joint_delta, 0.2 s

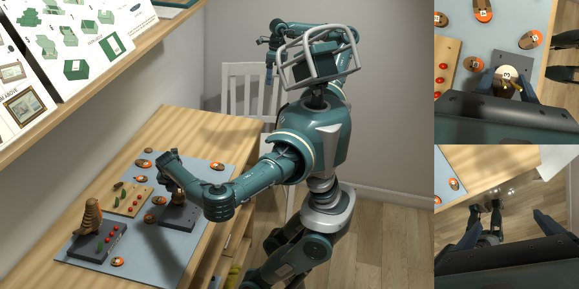R joints 4 123 30 119 -45 99 -139, 287 -302 1187, 0 0 -100, 0 -100 0, 110. L joints 102 78 -109 113 -68 64 -53, 403 281 946, 7 -47 -88, -99 -16 1, 50. Torso joints 383. Base. Camera -300 1431 1979, 37 -76 -53, -89 -45 2

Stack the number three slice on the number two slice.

R499501500500500500500500 L496499499497498496496490 B500500500
